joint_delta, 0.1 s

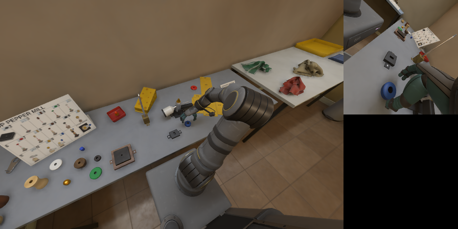R joints 82 25 42 115 20 63 -124, 337 -154 48, 0 0 -100, 32 95 0, 61, tips 13 2 105, 20 76 106, 6 76 106. Torso joints 354. Base. Head -26 52. Camera 7 125 638, 56 -27 -79, -44 -90 0

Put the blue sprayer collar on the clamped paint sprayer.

R498507497502497492499499t500502500i500500500m500499500 E501500
